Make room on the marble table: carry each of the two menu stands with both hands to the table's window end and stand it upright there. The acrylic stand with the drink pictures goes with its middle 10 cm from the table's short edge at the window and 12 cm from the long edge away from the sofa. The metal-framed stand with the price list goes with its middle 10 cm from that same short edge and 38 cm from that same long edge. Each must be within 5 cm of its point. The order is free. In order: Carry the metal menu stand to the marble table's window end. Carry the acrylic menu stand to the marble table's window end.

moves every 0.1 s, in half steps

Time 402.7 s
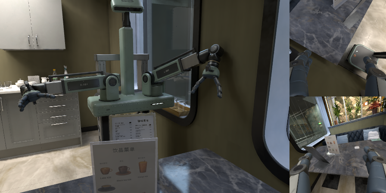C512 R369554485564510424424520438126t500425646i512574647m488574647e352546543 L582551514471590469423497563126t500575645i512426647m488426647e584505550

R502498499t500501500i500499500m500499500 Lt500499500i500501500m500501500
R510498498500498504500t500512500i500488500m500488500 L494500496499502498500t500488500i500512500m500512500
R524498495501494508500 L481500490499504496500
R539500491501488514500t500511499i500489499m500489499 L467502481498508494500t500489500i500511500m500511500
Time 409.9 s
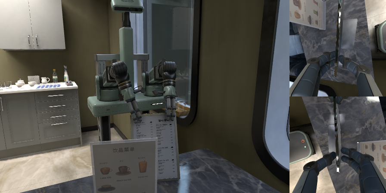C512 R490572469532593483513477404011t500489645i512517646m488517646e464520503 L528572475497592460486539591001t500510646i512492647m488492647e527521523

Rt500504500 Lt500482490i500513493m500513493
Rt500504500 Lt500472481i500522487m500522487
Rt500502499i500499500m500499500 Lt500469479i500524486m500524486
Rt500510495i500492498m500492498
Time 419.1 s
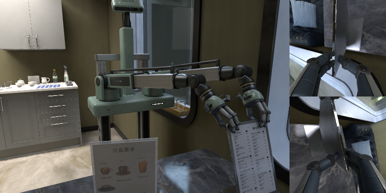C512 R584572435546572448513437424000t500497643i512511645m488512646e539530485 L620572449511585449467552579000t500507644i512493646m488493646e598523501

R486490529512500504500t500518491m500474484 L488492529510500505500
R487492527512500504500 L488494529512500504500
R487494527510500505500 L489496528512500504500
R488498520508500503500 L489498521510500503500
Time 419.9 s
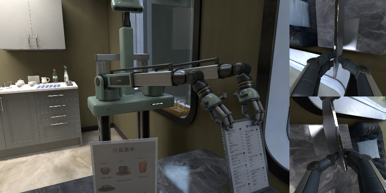C512 R582572441544578455516444419000t500497643i512510645m488512646e537527487 L617572455508590456466544583000t500507644i512493646m488493646e598521502

hold
hold
L500496500
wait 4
Lt500474484m500525485
L498496501
hold
Rt500513493i500483491m500481489 L498498501t500481489i500520489m500518490
Rt500504499i500495498m500494498 Lt500494498i500506498m500506498
R497500499t500499500i500501500m500501500 Lt500501500i500499500m500499500
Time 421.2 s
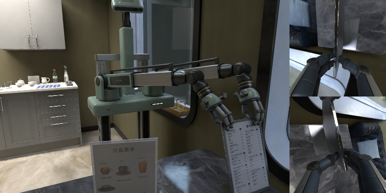C512 R582572441544578455516444419000t500497643i512512645m488513646e537527487 L617572455508590456466544583000t500508645i512492646m488493646e598521502

Rt500496500i500503500m500503500 Lt500503500i500497500m500497500
Rt500493500i500505499m500505499 Lt500505500i500494500m500494500
R500500500503500501500t500481501i500513500m500511499 Lt500514500i500486500m500485500
Rt500479501i500511501m500510500 Lt500516500m500487500
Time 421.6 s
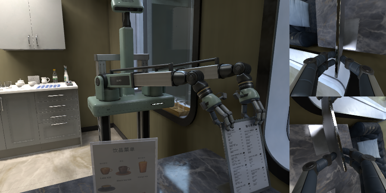C512 R582572441544578455516444419011t500489644i512516645m488518645e537527487 L617572455508590456466544583010t500514645i512487646m488487646e598521502

Rt500483502i500505502m500504501 Li500491500
Rt500495501 Lt500504500
Rt500501501 Lt500499500
Ri500499500
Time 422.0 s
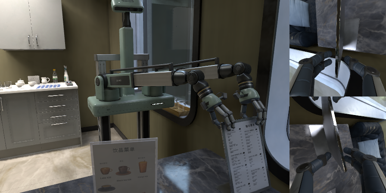C512 R582572441544578456516445418030t500476645i512522647m488522646e538527486 L617572455508590456466544583029t500524645i512478646m488478646e598521502

Rt500502500
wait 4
R498496501
hold
R497496499
hold
hold
hold
R491480504t500493500i500508500m500507500 L498482507t500508500i500491500m500492500
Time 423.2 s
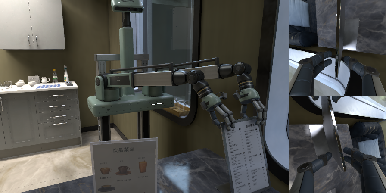C512 R582572441544578456516445418029t500477645i512522646m488522646e538527486 L617572455508590456466544583029t500524645i512478646m488478646e598521502

R481462507t500490500i500510500m500510500 L496464512501500502500t500510500i500490500m500490500
R467448504499502503500 L484448515501500504500
R452450499498502505500 L468444511501498508500
R432462486496502512500 L437452499501492514500
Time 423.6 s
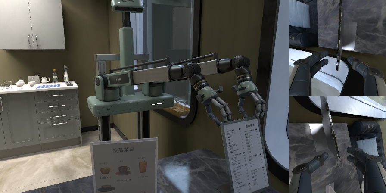C512 R575564442542579455517444419047t500467645i512531647m488532646e534521487 L614564457506590457464542583048t500533645i512468646m488468646e597515504

R413472474497504519500i500501500 L412462489501488523500
R402484463496504523500 L393474480503486529500
R398490458497504525500 L385482474502486532500
R396494455496504527500 L380488474502484533500
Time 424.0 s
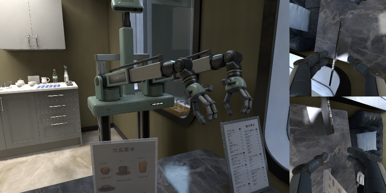C512 R558562435529583452522445419048t500467645i512532647m488532646e525516484 L594560453494591458450534580048t500533645i512468646m488468646e587510501

R396494453496506527500 L378492475502484533500
R397492450496506527500 L378494475504484533500
R399490449496506527500 L378496475504484533500
R398490448496506527500 L378498473504484533500
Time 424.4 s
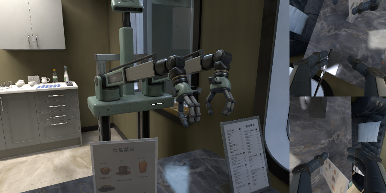C512 R539561426514585449529447420048t500467645i512532647m488532646e517514478 L572559449480589459436520574048t500533645i512468646m488468646e576510497

R398492448494506528500 L378498475504484533500
R397492446494506528500 L380500474504484533500
R398492448496506527500 L380500474505484535500
R398492448496506527500 L380502474505486535500
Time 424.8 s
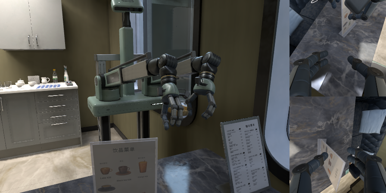C512 R520559416497584446535451420048t500467645i512532647m488532646e510513471 L550559444467585459427504568048t500533645i512468646m488468646e564512493

R398494448496506527500 L380502474505486535500
R399496449496506527500 L380502474504484533500
R399498449496506527500 L378502475504484533500
R399500449496506527500 L378502475505484535500
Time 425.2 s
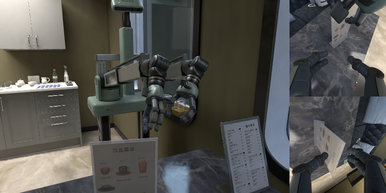C512 R504559408483582445539454420048t500467645i512532647m488532646e502514464 L531560440455579458422489561048t500533645i512468646m488468646e552516490

R397504452498506527500 L381500476507486534500
R403506456497504525500 L388500477506486532500
R413508463498504522500 L398500480505488528500
R424506470497504520500 L412500485503488525500
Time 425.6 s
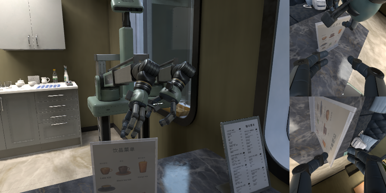C512 R484560399468577445544460419048t500467645i512532647m488532646e495517456 L508560435444570456421469552048t500533645i512468646m488468646e540520487

R437506475498504518500 L426498486504490520500
R450506481499502513500 L443498490502492516500
R463506487500502511500 L456498491503494512500
R478502494 L474498495501496508500
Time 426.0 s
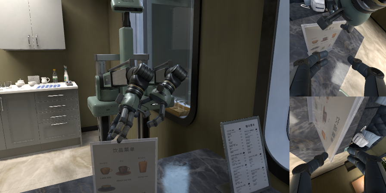C512 R475562396461574445546464419048t500467645i512532647m488532646e490520453 L498560433439565454422460548048t500533645i512468646m488468646e532523486

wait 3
L501498502
hold
hold
R503498501 L501498504
hold
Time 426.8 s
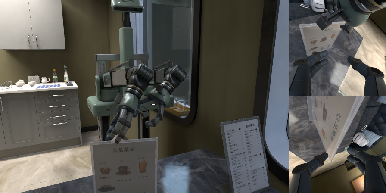C512 R474562396460574445546464419048t500467645i512532647m488532646e490520452 L497560433439564454422459547048t500533645i512468646m488468646e532524486

hold
hold
R489504500498500501500t500501500 L499494503501502502500
R480510499496502501500t500507499i500494499m500494499 L496492506501502504500
R468520500495502504500t500505500i500495500m500495500 L495490509502502506500
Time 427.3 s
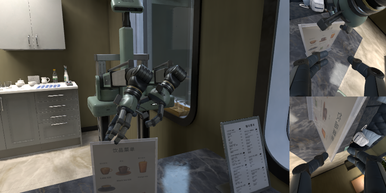C512 R473563395460573444546464419046t500468645i512531646m488531646e489522453 L497559434438564455423458548048t500533645i512468646m488468646e532523486

R463526499t500505500 L493492509502502506500
R465532499t500504501i500496501m500496501
R471532498t500504500i500496500m500496500
R478526500t500505500i500495500m500495500
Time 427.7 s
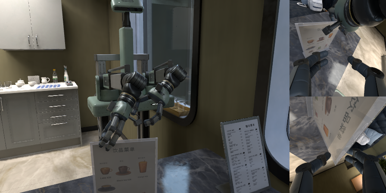C512 R467568395459571444546463419035t500474646i512525647m488526647e484527453 L496559435436563456424456548048t500533645i512468646m488468646e532523486

R483518500t500505500i500495500m500495500
Rt500505500i500495500m500495500
Rt500505500i500495500m500495500
R501498502t500505500i500495500m500495500
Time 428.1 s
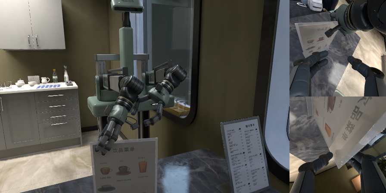C512 R465571395459572444546463419023t500480645i512520647m488520647e482529453 L496559435436563456424456548048t500533645i512468646m488468646e532523486

Rt500505500i500495500m500495500
Rt500505500i500495500m500495500
Rt500505500i500495500m500495500
Rt500505500i500495500m500495500
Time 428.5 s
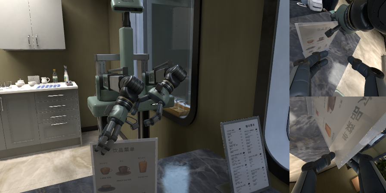C512 R465571395459572444546463419012t500486645i512514647m488515647e482529453 L496559435436563456424456548048t500533645i512468646m488468646e532523486

Rt500505500i500495500m500495500
Rt500499500i500495500m500495500
Rt500498500i500495500m500495500
Ri500499500m500495500
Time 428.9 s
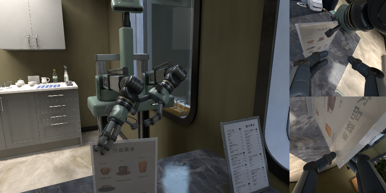C512 R465571395459572444546463419007t500487646i512510647m488510647e482529453 L496559435436563456424456548048t500533645i512468646m488468646e532523486

Rt500512495i500492496m500493496
Rt500525488i500483491m500485492
Rt500534479i500475486m500477486
Rt500531480i500475486m500476486
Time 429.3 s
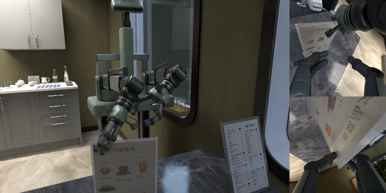C512 R465571395459572444546463419000t500491644i512508646m488508646e482529453 L496559435436563456424456548048t500533645i512468646m488468646e532523486

Rt500529481
R502496499498494501500m500475486
R502496499498486501500
R501498497498476501500
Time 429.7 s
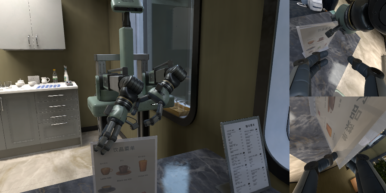C512 R465571395460571442549463421000t500492644i512508646m488508646e482529454 L496559435436563456424456548048t500533645i512468646m488468646e532523486

R501498497500468500500
R500498496500462500500
R502496493499458498500
R503496490499454498500t500528482i500473484m500476486
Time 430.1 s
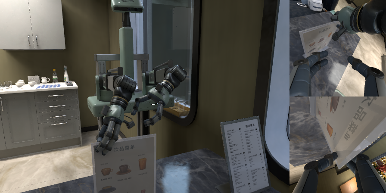C512 R466571394473572435564463433000t500492644i512509646m488508646e475529457 L496559435436563456424456548048t500533645i512468646m488468646e532523486

R505496490497454499500
R508496488498454501500
R512496487498454501500
R514498486500452500500
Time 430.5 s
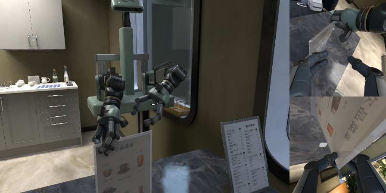C512 R467571391490571431579463451000t500492644i512509646m488507646e467529458 L496559435436563456424456548048t500533645i512468646m488468646e532523486

R516498485500452500500
R518498486500452500500
R521498488497452499500
R522496489497454499500i500475486
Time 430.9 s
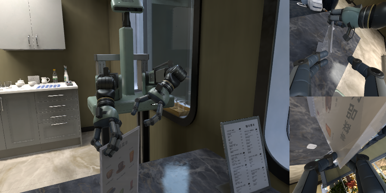C512 R471571388513572431590463479000t500492644i512507645m488508646e459529455 L496559435436563456424456548048t500533645i512468646m488468646e532523486

R522496491499454498500
R523496493500454500500
R524496495500454500500
R526496496499456498500
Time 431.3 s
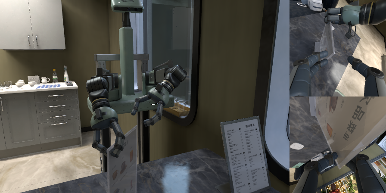C512 R476571387531572437593463504000t500492644i512508646m488508646e454529450 L496559435436563456424456548048t500533645i512468646m488468646e532523486

R523496498499460498500
R522498500500464500500
R518498502500470500500
R514498503500476500500t500527483i500473484
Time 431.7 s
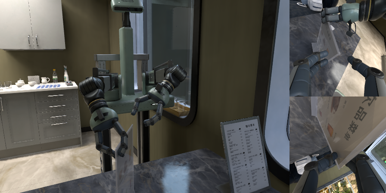C512 R479571387543571445590463523000t500492644i512509647m488507646e451529445 L496559435436563456424456548048t500533645i512468646m488468646e532523486

R510498503499482498500
R507498502
R503498501500494500500
hold
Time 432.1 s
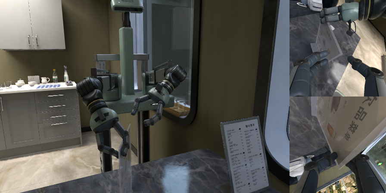C512 R481571387549571449587463531000t500492644i512509647m488507646e450529443 L496559435436563456424456548048t500533645i512468646m488468646e532523486

hold
hold
L498496501504496499500
R502498499499500503500 L494494500505492496500
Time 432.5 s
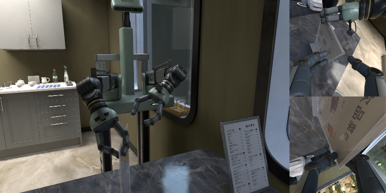C512 R481571387549572450587463532000t500492644i512508646m488507646e450529443 L496559435436563456424456547048t500533645i512468646m488468646e532523486

R502498499500500504500 L489494498507488491500
R503498501500502504500 L484494498508484488500
R501498502500502506500 L482492498509482486500
R503498501500502506500 L482492498511482485500
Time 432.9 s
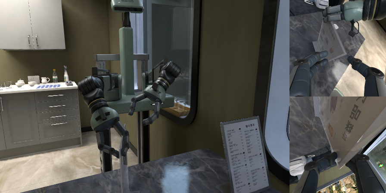C512 R481570387546573449589466531000t500492644i512508646m488507646e451528443 L493558434445569454417459538048t500533645i512468646m488468646e526519487

R503498501500502506500 L482492498511482485500
R502498499500502506500 L484494498509480486500
R502498499500502506500 L483498494509480486500t500496500i500504500m500503500
R502498499500502506500 L484504491509482486500m500504500
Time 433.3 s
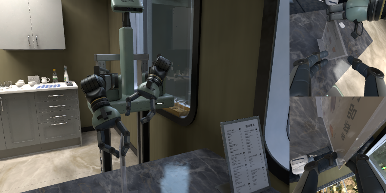C512 R481570387543575449590469530000t500492644i512507646m488507645e453527443 L491557434455576453411464527048t500533645i512468646m488468646e517515487

R503498501500502506500 L482510488509482486500t500491499i500508499m500507499
R503498501500502506500 L482514486509482486500t500497500i500504500m500504500
R503498501500502504500 L481520484510482487500t500495499i500505499m500504499
R500498500500502504500 L481528479510484487500t500486497i500511498m500511498
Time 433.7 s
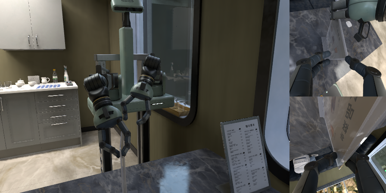C512 R481570387539576449592472529000t500492644i512507645m488507645e455526443 L488560431468582454405471515036t500527644i512474646m488473646e508514484

L487538477t500499500i500501500m500501500
R500498500499500503500 L492542475502494495500t500491498i500508499m500508499
L496538480t500501503i500501502m500501502
L497528486t500499502
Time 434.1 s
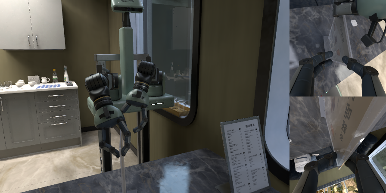C512 R481570387537577448592474528000t500492644i512507645m488507645e456526444 L486567427475586455403475507021t500519643i512481645m488480645e503519479

Lt500500502i500502501m500502501
L499504498t500497500i500505500m500504500
Lt500496500m500505500
Lt500496500i500505500m500504500
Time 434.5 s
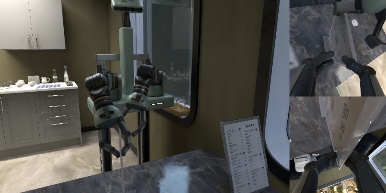C512 R481570387537577448592474528000t500491644i512507645m488507645e456526444 L485569426475586455403475507016t500517645i512484647m488483646e503521478

Lt500496500i500505500m500504500
Lt500496500i500505500m500505500
Lt500496500i500505500
Lt500496500i500505500m500505500
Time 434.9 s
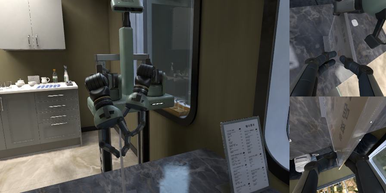C512 R481570387537577448592474528000t500491644i512507645m488507645e456526444 L485569426475585455403475507008t500513645i512489647m488487646e503521478

Lt500496500i500505500m500505500
Lt500496500i500505500m500505500
Lt500496500m500505500
Lt500496500m500504500
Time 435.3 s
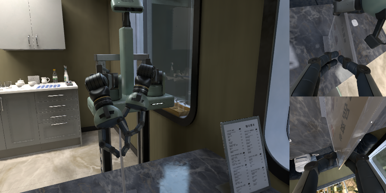C512 R481570387537577448592474528000t500491644i512507645m488507645e456526444 L485569426475585455403475507000t500508645i512495647m488493647e503521478

Lt500489495i500510496m500509496
Lt500477487i500519490m500518491
Ri500476487 Lt500470479i500526484m500525485
Lt500477485i500520489m500519490
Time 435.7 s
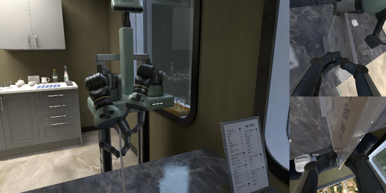C512 R481570387537577448592474528000t500491644i512507645m488507645e456526444 L485569426475585455403475507000t500501643i512499645m488498645e503521478

Lt500485490i500513492m500513493
Lt500494496i500505497m500505497
Lt500499499i500501500m500501500
Lt500504501i500497501m500497501
Lt500505501i500496501m500496501
R502500499 L500486504500498500500t500511502i500490502m500491502
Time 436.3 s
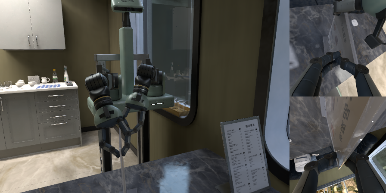C512 R481570387537577448592474528000t500492644i512507645m488507645e456526444 L485569426475585455403475507000t500502642i512499645m488497645e503521478

L500472506500494500500t500523503i500478503m500479503
L497458510502492499500t500530503i500475502m500470502
L496452512501490497500t500525501i500474501
L492454514501488497500t500514500i500483499
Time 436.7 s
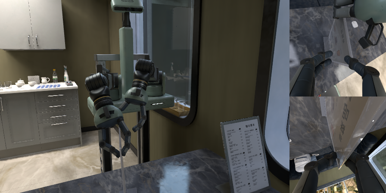C512 R481570387537577448592474528000t500492644i512507645m488507645e456526444 L485565427477586454403476504030t500525645i512479648m488477648e502515480

L485458517501488497500i500491499
L476468520501488497500
L468474521501488497500
L468482521501488497500t500499500m500501499
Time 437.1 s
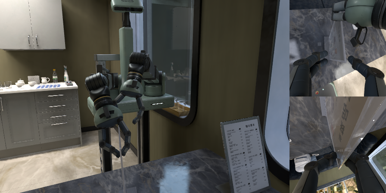C512 R481570387537577448592474528000t500491644i512506645m488507645e456526444 L481557430482586453403478495050t500535645i512467647m488467647e496510483

L469488519501490497500
L481494512499492498500i500501500
hold
hold
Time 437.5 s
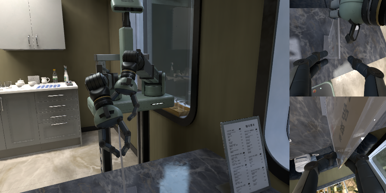C512 R481570387537577448592474528000t500491644i512506645m488507645e456526444 L477556433486587452403479490049t500534645i512468647m488468646e491509486

hold
hold
hold
hold
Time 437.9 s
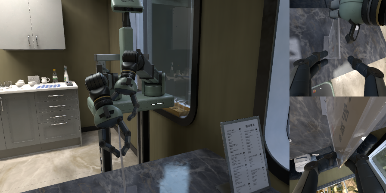C512 R481570387537577448592474528000t500491644i512506645m488507645e456526444 L477556433486587452403479490049t500534645i512468647m488468646e491509486

hold
L500500500
hold
hold
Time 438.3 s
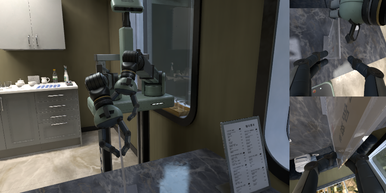C512 R481570387537577448592474528000t500491644i512506645m488507645e456526444 L477556433486587452403479490049t500534645i512468647m488468646e490509486

hold
L502506493t500497500i500503500m500502500
L499516487t500488498i500510498m500509499
L499528481503500501500t500495500i500505500m500505500
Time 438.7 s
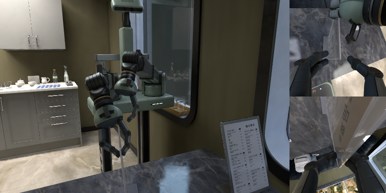C512 R481570387537577448592474528000t500491644i512506645m488507645e456526444 L477557432486587452403479490043t500531645i512470647m488470646e490510485

L499536477t500496500i500505500m500504500
L499536475503498501500t500498501i500503501m500504501
L498532477t500495499i500504499m500504499
L498524484t500497500i500504500m500504500
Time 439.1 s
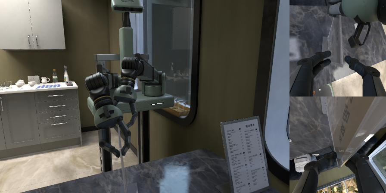C512 R481570387537577448592474528000t500491644i512507645m488507645e456526444 L477563428486587453403479489034t500526645i512475647m488475647e490515480

L499518487t500496500i500505500m500505500
Lt500497501
Lt500497501i500504501m500504501
Lt500496500i500505500m500505500
